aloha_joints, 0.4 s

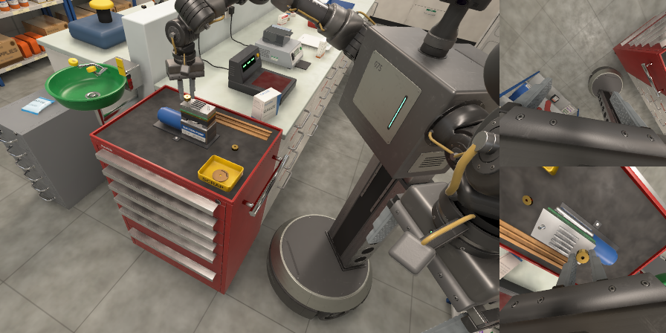R joints 116 16 -134 67 -66 36 -143, 648 -272 1053, 0 0 -100, 98 20 0, 24. L joints -13 141 19 99 -78 48 119, 420 478 1256, 0 0 -100, 0 -100 0, 110. Torso joints 753. Camera 664 564 1576, -22 -66 -72, -97 21 10
[-0.229, 2.459, 0.334, 1.731, -1.370, 0.839, 2.084, 1.00, 2.026, 0.288, -2.340, 1.170, -1.149, 0.635, -2.490, 0.22, 0.753]

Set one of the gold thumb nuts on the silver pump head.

[-0.229, 2.459, 0.333, 1.730, -1.370, 0.839, 2.084, 1.00, 2.017, 0.290, -2.338, 1.174, -1.143, 0.626, -2.485, 0.00, 0.753]
